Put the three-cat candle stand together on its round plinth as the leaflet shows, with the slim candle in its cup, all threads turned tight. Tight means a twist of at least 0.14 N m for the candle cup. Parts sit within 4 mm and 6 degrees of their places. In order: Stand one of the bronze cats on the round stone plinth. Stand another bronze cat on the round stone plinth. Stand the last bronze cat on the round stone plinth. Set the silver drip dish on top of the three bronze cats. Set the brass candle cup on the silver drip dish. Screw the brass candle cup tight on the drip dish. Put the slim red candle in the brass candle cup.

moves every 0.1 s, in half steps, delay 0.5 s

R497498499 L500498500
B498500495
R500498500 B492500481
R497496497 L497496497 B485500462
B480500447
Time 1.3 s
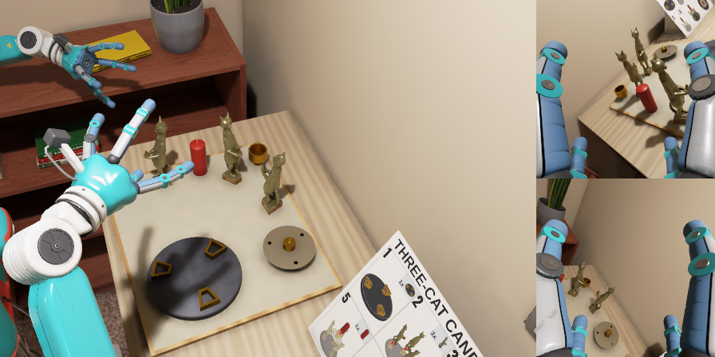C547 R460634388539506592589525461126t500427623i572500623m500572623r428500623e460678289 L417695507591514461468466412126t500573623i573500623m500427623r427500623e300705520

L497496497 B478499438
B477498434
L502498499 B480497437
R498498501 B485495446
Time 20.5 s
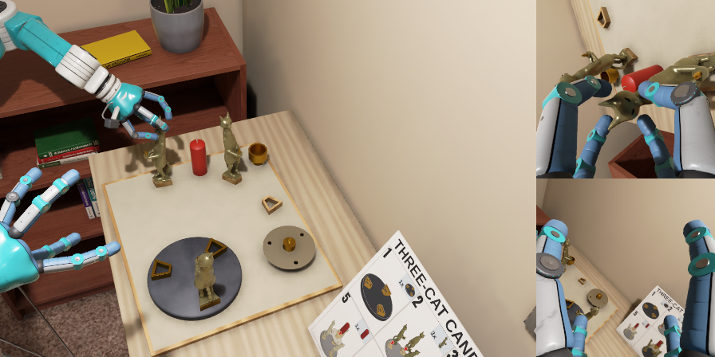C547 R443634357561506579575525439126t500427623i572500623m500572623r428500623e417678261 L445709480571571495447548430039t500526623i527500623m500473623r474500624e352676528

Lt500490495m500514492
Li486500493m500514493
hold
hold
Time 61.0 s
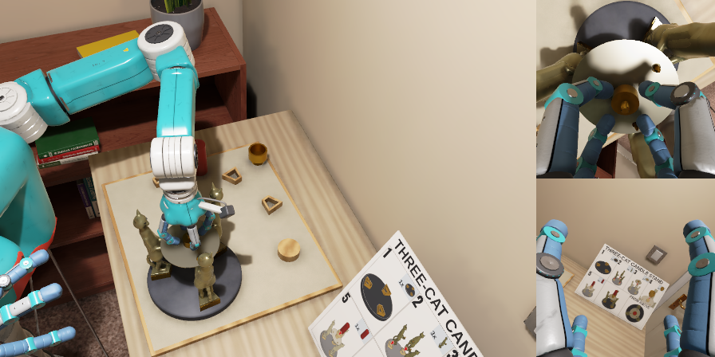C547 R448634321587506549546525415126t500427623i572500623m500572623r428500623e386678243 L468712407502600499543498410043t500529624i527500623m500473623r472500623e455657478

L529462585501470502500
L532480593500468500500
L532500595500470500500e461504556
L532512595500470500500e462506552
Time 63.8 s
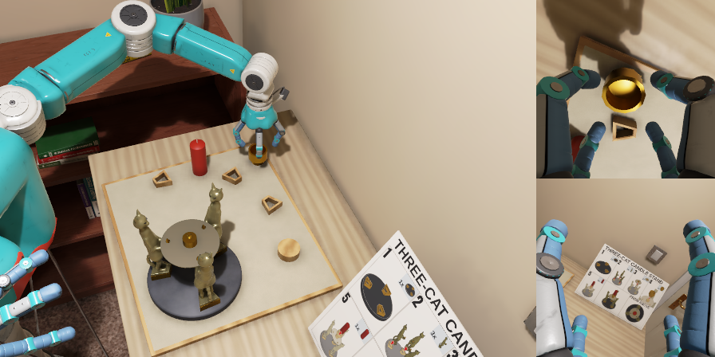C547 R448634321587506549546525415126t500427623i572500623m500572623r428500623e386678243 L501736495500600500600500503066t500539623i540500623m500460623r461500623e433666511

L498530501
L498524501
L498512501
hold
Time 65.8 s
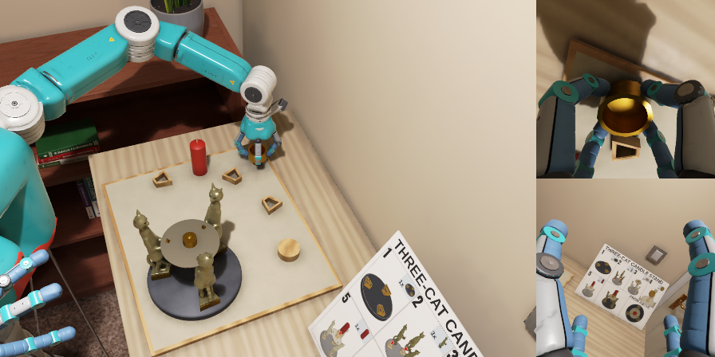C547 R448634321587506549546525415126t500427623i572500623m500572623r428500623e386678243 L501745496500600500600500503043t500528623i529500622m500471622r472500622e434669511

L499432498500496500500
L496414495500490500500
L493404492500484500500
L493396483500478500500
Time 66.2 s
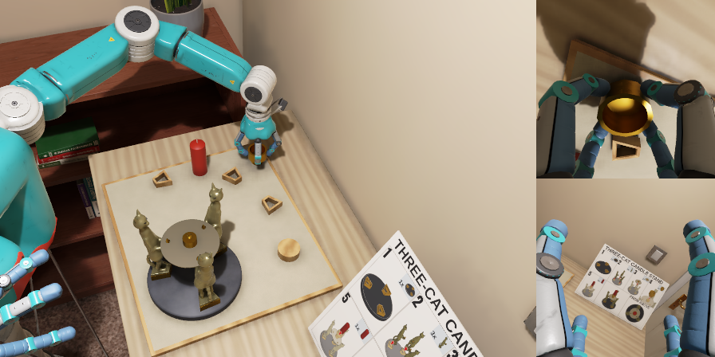C547 R448634321587506549546525415126t500427623i572500623m500572623r428500623e386678243 L500744496500600500600500503043t500528623i529500622m500471622r472500622e433669511

L491396478500472500500
L488396468500470500500
L483400461500472500500
L480406452500472500500
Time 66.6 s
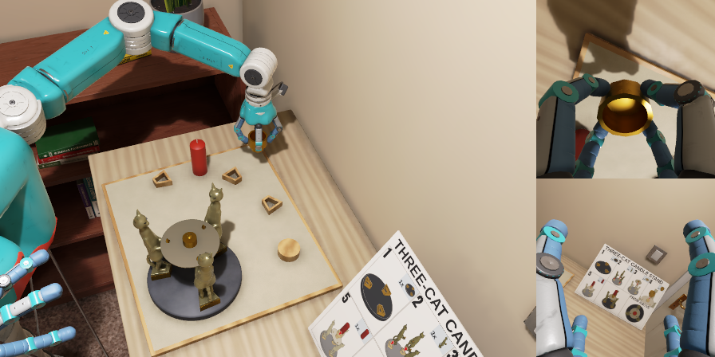C547 R448634321587506549546525415126t500427623i572500623m500572623r428500623e386678243 L500730495500600500600500506043t500528623i529500622m500471622r472500622e431664511

L478412444500470500500e502468487
L475422434500470500500
L470430426500470500500
L468442418500472500500
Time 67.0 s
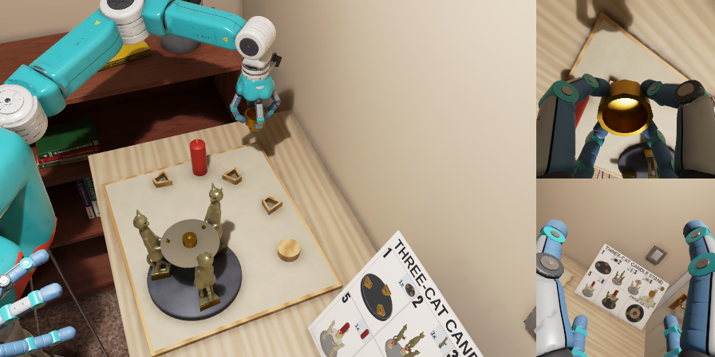C547 R448634321587506549546525415126t500427623i572500623m500572623r428500623e386678243 L499708490500600500597500525043t500528623i529500622m500471622r472500622e430657511

L466450412500470500500
L465464408500470500500
L463474405500470500500
L462484401500470500500
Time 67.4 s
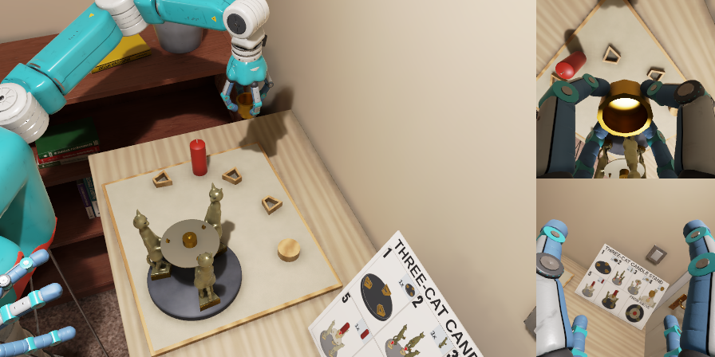C547 R448634321587506549546525415126t500427623i572500623m500572623r428500623e386678243 L494690478500600500589500546043t500528623i529500622m500471622r472500622e430651508

L464494400499470498500e524478463
L465506404497470499500
L463514405498470501500
L464526406500470500500
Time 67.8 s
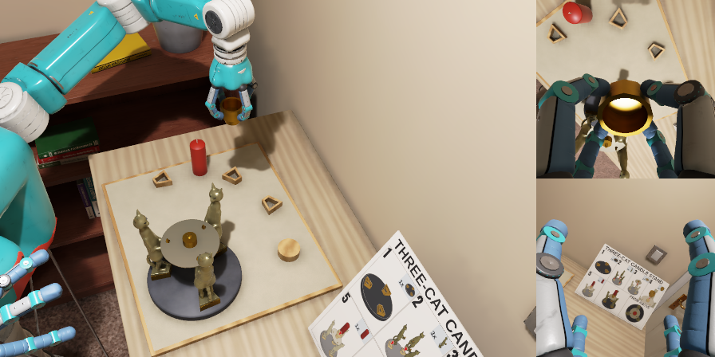C547 R448634321587506549546525415126t500427623i572500623m500572623r428500623e386678243 L487680460500600501577500564043t500528623i529500622m500471622r472500622e434646503

L465534408500470500500
L467544416498472501500
L470552426497474499500
L477558442499480498500
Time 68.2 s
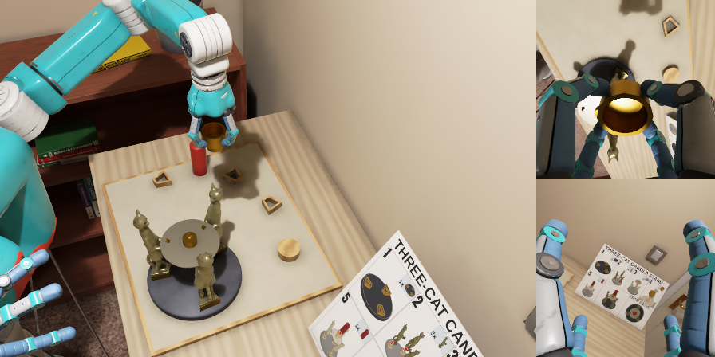C547 R448634321587506549546525415126t500427623i572500623m500572623r428500623e386678243 L480678440500600501563499578043t500528623i529500622m500471622r472500622e439642495

L484558457500488500500
L490548476500494500500
L495536491
L497516499
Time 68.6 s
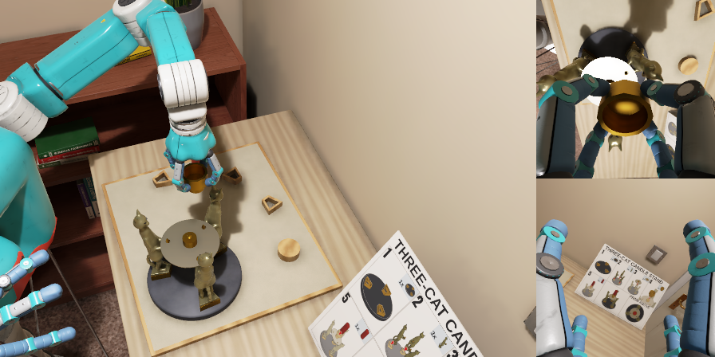C547 R448634321587506549546525415126t500427623i572500623m500572623r428500623e386678243 L472687418500600500542500591043t500528623i529500622m500471622r472500622e446642485

hold
L498496501
hold
hold
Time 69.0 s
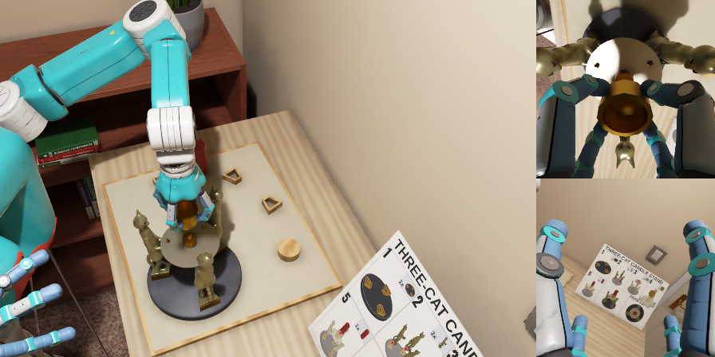C547 R448634321587506549546525415126t500427623i572500623m500572623r428500623e386678243 L468700408500600501532499595043t500528623i529500622m500471622r472500622e451645478

L499500498498500501500
L501504497496500501500
L501504497496500501500
L501504497
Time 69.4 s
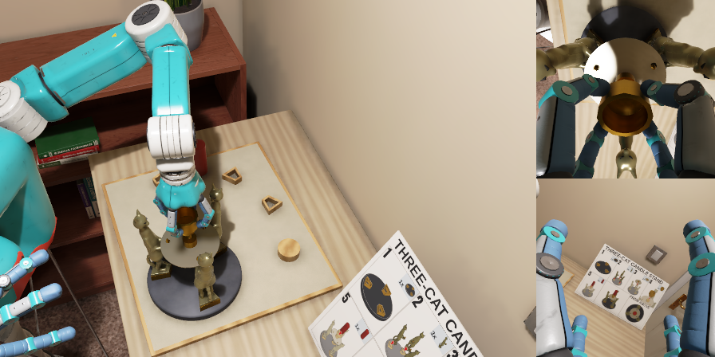C547 R448634321587506549546525415126t500427623i572500623m500572623r428500623e386678243 L468702408500600501532499595043t500528623i529500622m500471622r472500622e452646478

L499506498498500501500
L499508498
L498506501
L498506501
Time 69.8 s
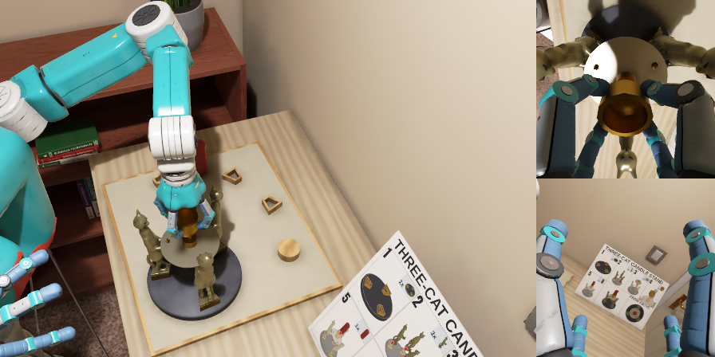C547 R448634321587506549546525415126t500427623i572500623m500572623r428500623e386678243 L468703407499600499532501595043t500528623i529500622m500471622r472500622e452647478

L498506501
L498506501
hold
L498496501
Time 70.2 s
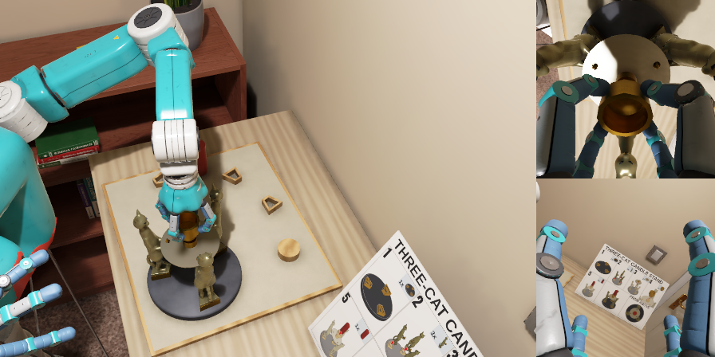C547 R448634321587506549546525415126t500427623i572500623m500572623r428500623e386678243 L468705407499600498532503595043t500528623i529500622m500471622r472500622e452648478

hold
hold
hold
hold
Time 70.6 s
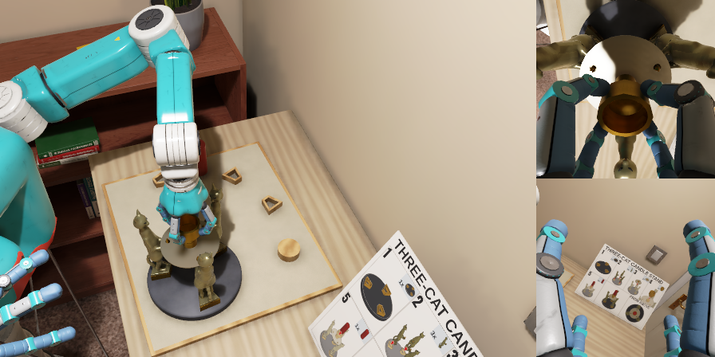C547 R448634321587506549546525415126t500427623i572500623m500572623r428500623e386678243 L468707407499600498532503595043t500528623i529500622m500471622r472500622e453649478

hold
L498496501500542500500
L497498499499586498500t500492497i488500496
L499498498499604498500
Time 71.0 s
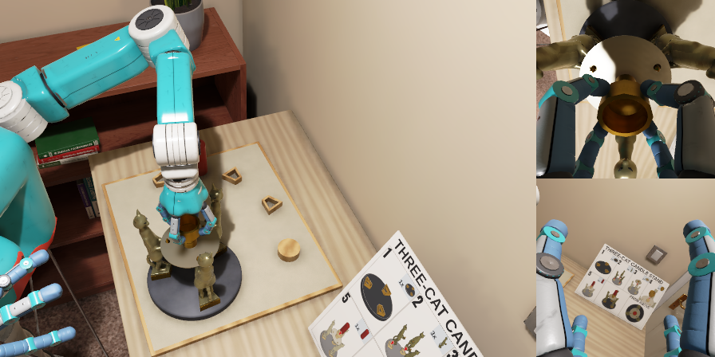C547 R448634321587506549546525415126t500427623i572500623m500572623r428500623e386678243 L468707407499600498532502595043t500528623i529500622m500471622r472500622e453649478

L497498499499606498500
L497496499499604498500
L497496499499604498500i489500496m500512496r511500496
L499498498499606498500
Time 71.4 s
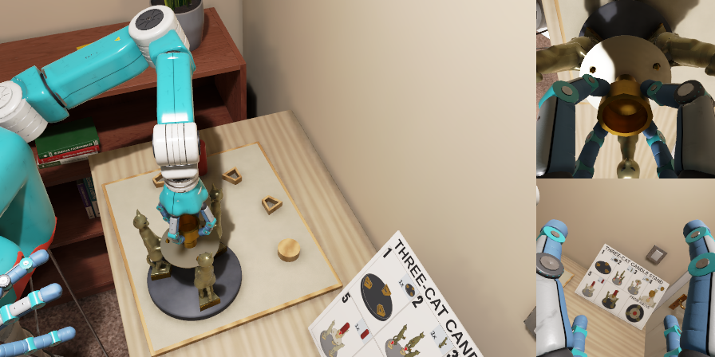C547 R448634321587506549546525415126t500427623i572500623m500572623r428500623e386678243 L468707407499600498543502590043t500528623i529500622m500471622r472500622e453650478

L497498499499606498500e502506499
L497496499499606498500
L497496499499604498500t500492498
L497496499499606498500
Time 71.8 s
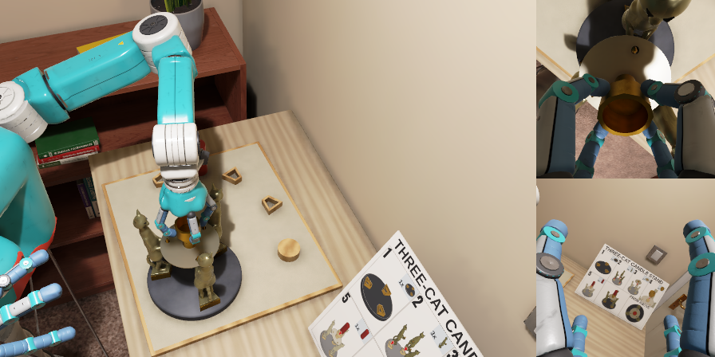C547 R448634321587506549546525415126t500427623i572500623m500572623r428500623e386678243 L468707407499600498594502534044t500528623i529500622m500471622r472500622e454653478

L497498499499606498500
L496498499499606498500
L496496501499606498500
L496498501500606500500
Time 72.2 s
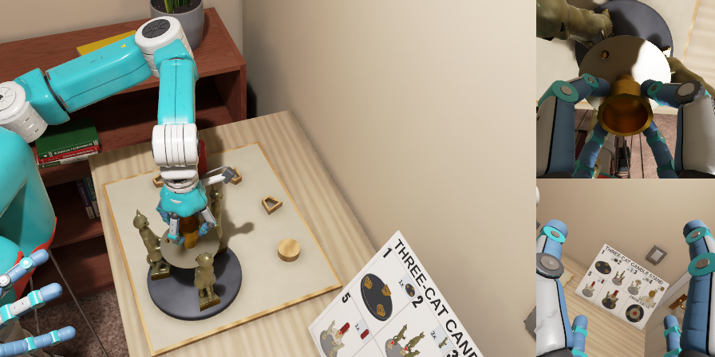C547 R448634321587506549546525415126t500427623i572500623m500572623r428500623e386678243 L468707407499600498590500457044t500528623i529500622m500471622r472500622e455655478

L498498501500606500500
L498498501499604498500
L496496501499606498500e501504497
L496496501499606498500
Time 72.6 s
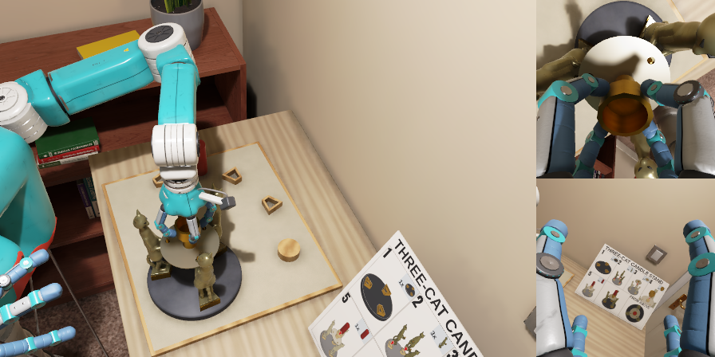C547 R448634321587506549546525415126t500427623i572500623m500572623r428500623e386678243 L468707406499600498533498406044t500528623i529500622m500471622r472500622e455659478

L498498501499606498500
L498498501499606498500
L498496501499606498500
L498496501499604498500
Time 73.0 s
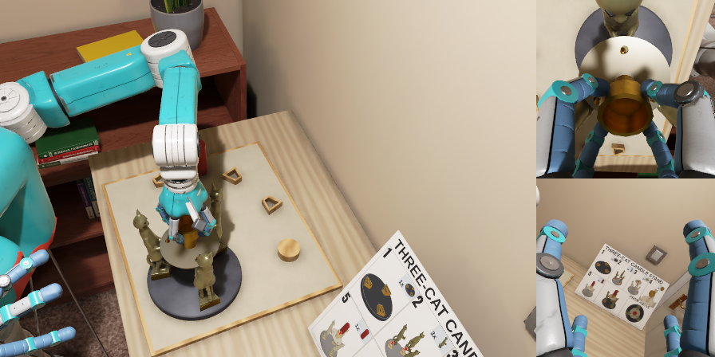C547 R448634321587506549546525415126t500427623i572500623m500572623r428500623e386678243 L468707407498600498457497410044t500528623i529500622m500471622r472500622e456662478

L498498501499604498500
L498498501499604498500
L498496501499598498500
L498496501499562498500
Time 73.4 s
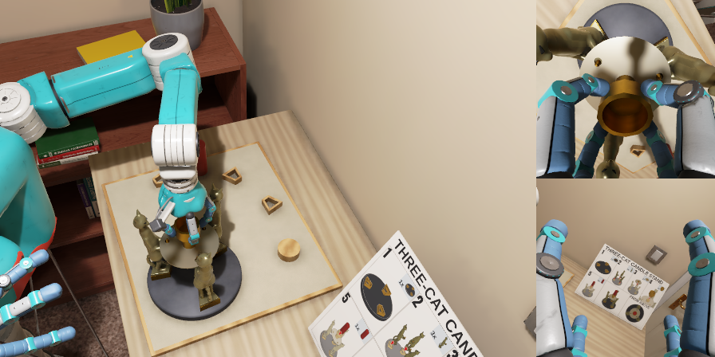C547 R448634321587506549546525415126t500427623i572500623m500572623r428500623e386678243 L468707407499600498405498468044t500528623i529500622m500471622r472500622e456664478

L498496501500524500500
hold
hold
L498498501t500494498i492501498m501509498r508501498
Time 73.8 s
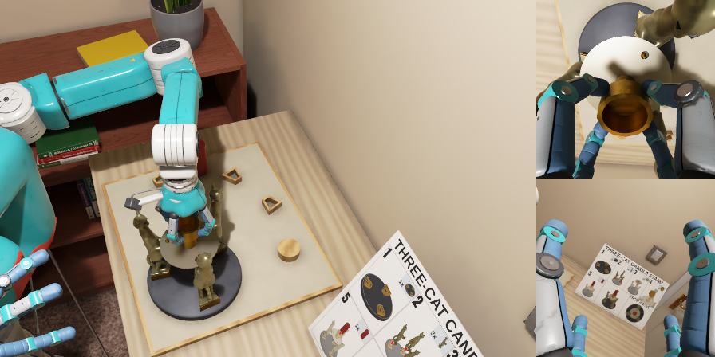C547 R448634321587506549546525415126t500427623i572500623m500572623r428500623e386678243 L468707407499600498410500544044t500528623i529500622m500471622r472500622e457667478

L499498503499498498500t500498499i497500499m500503499r503500499
Lt500501500i501500500m500499500r499500500
L500498500500490500500t500502500i502500500m500498500r498500500e499492498
L500498500501454502500t500503500i503500500m500497500r497500500
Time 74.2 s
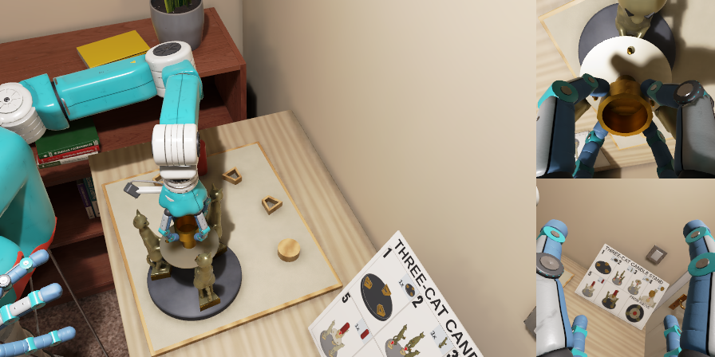C547 R448634321587506549546525415126t500427623i572500623m500572623r428500623e386678243 L468707407498600498426500567044t500528623i529500622m500471622r472500622e457668477

L498498501501416502500t500504500i503500500m500497500r496500500
L498498501500398500500i502500500m500498500r498500500
L497496499500394500500t500503500r498500500
L497496499500394500500i501500500m500499500
L497498499501396502500r498500500
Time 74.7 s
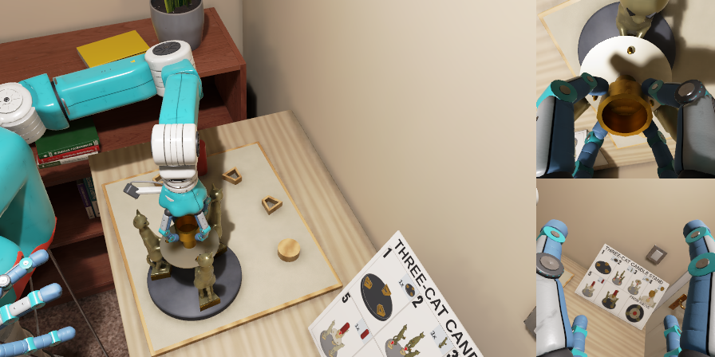C547 R448634321587506549546525415126t500427623i572500623m500572623r428500623e386678243 L468707407499600498424500564047t500530623i531500622m500469623r470500622e457667478

L498498501499394503500m500499500e496482501
L498498501498394501500
L498496501500394500500i501500500m500499500
L498498501501394502500
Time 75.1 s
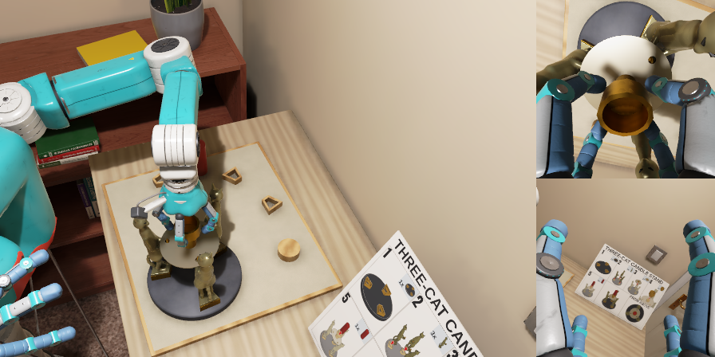C547 R448634321587506549546525415126t500427623i572500623m500572623r428500623e386678243 L468707407499600498400499500053t500534623i533500622m500467623r467500622e457665478

L500498500501394502500
L500496500501396502500
L499496498500394500500
L498498501500394500500
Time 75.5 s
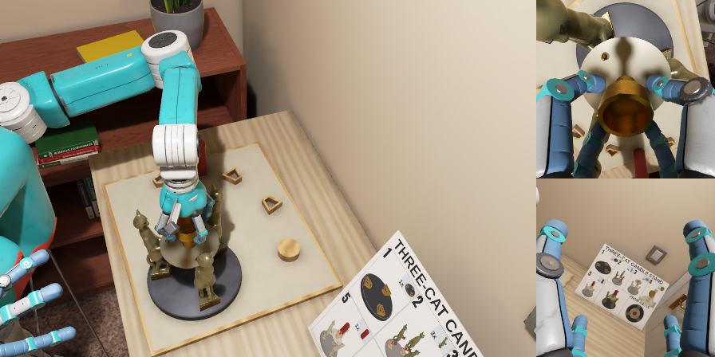C547 R448634321587506549546525415126t500427623i572500623m500572623r428500623e386678243 L468707407499600498429497429055t500535623i534500622m500466623r466500622e456662478

L498498501501394502500
L500498500501396502500e496480499
L500496500500396500500
L498496501500394500500
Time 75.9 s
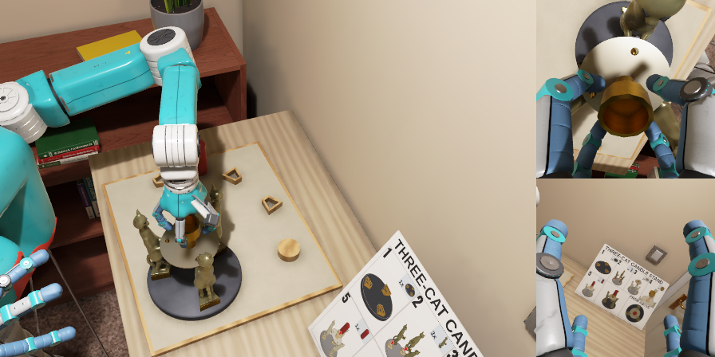C547 R448634321587506549546525415126t500427623i572500623m500572623r428500623e386678243 L468707407498600498491498400056t500535623i534500623m500466623r466500623e456660478

L499498503501394502500
L499498503501394502500
L500496500500394500500
L498498501500394500500
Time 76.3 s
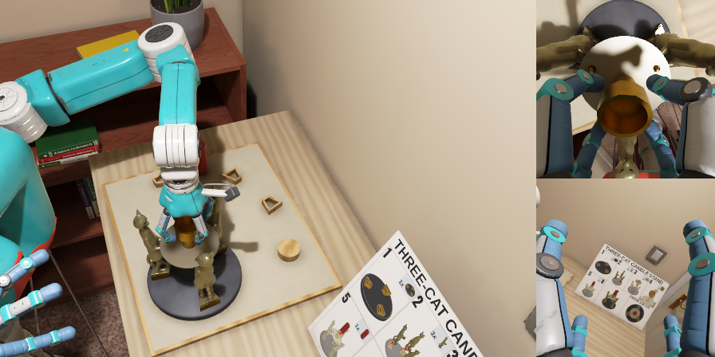C547 R448634321587506549546525415126t500427623i572500623m500572623r428500623e386678243 L468707407498600498565500424056t500535623i534500623m500465623r466500623e455657478

L499498503501396502500
L499498503501402502500
L498496501500438500500
hold
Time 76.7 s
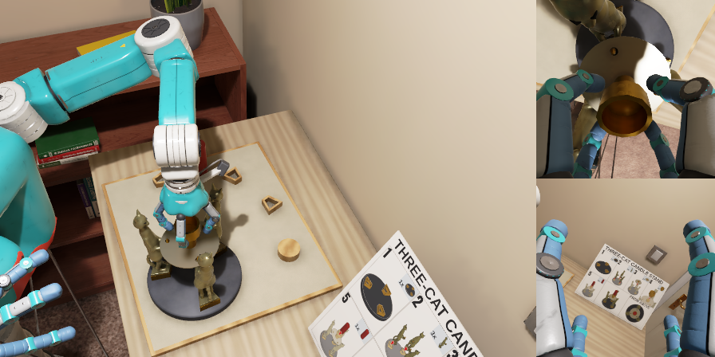C547 R448634321587506549546525415126t500427623i572500623m500572623r428500623e386678243 L469707407499600498600501502056t500535623i534500623m500465623r466500623e454654478

hold
L498498501500500500500
hold
Lt500496500i497500500m500504500r503500500
